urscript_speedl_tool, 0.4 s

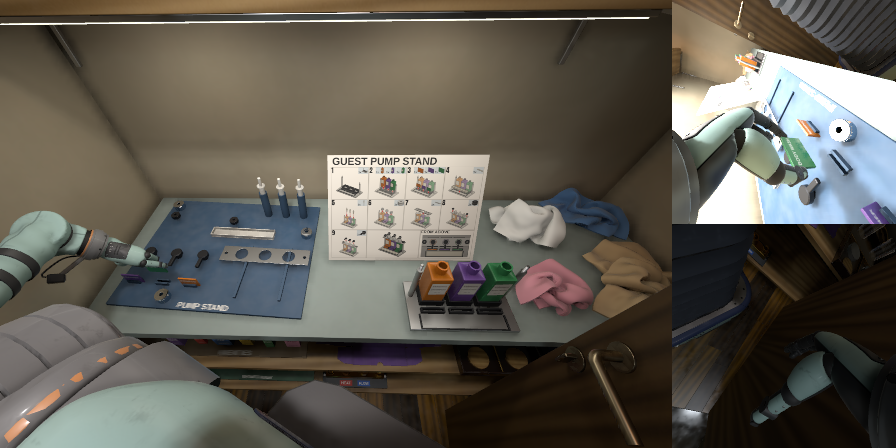R 299 868 -213, -1 85 -53, 35 50 79, 81, tips 13 -10 103, 18 89 104, 3 90 105. L -464 559 375, 2 94 34, -100 0 7, 30, tips 13 -9 104, 13 -67 105, 6 -38 53. Base. Head 27 46. Camera 1482, -1 74 67, 100 1 0

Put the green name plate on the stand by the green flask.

speedl(in_tool([0.000, 0.000, 0.000, 0.00, 0.00, 0.00]), a=5) # right
rq_move(0) # right
set_thumb([0.000, 0.000, 0.000]) # right
set_index([0.000, 0.000, 0.000]) # right
set_middle([0.000, 0.000, 0.000]) # right
speedl(in_tool([-0.010, -0.222, -0.050, 0.00, 0.00, 0.00]), a=5) # left
rq_move(207) # left
set_thumb([0.000, 0.000, 0.000]) # left
set_index([0.000, 0.000, 0.000]) # left
set_middle([0.000, 0.000, 0.000]) # left
set_base([0.000, 0.000, 0.000])
set_head([0.00, 0.00])
